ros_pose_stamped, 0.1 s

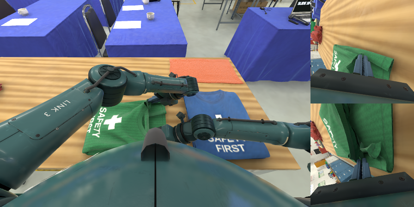R 278 13 837, 0 74 -67, 1 -67 -74, 4. L 493 18 839, 21 72 -67, -1 -68 -73, 4. Base. Head 0 52. Camera 104 0 1314, 62 0 -79, 0 -100 0
right_pose: {position: {x: 0.2780, y: 0.0126, z: 0.8367}, orientation: {x: -0.915, y: -0.004, z: 0.001, w: 0.404}}
right_gripper: {position: 0.0037}
left_pose: {position: {x: 0.4934, y: 0.0180, z: 0.8391}, orientation: {x: -0.911, y: 0.049, z: -0.095, w: 0.398}}
left_gripper: {position: 0.0038}
base: {forward: 0.0000, left: 0.0000, turn_left: 0.000}
head: {pan: 0.001, tilt: 0.907}

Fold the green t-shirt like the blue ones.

right_pose: {position: {x: 0.2778, y: 0.0099, z: 0.8346}, orientation: {x: -0.910, y: -0.004, z: 0.001, w: 0.415}}
right_gripper: {position: 0.0036}
left_pose: {position: {x: 0.4943, y: 0.0152, z: 0.8358}, orientation: {x: -0.907, y: 0.053, z: -0.103, w: 0.404}}
left_gripper: {position: 0.0020}
base: {forward: 0.0000, left: 0.0001, turn_left: 0.000}
head: {pan: 0.002, tilt: 0.907}
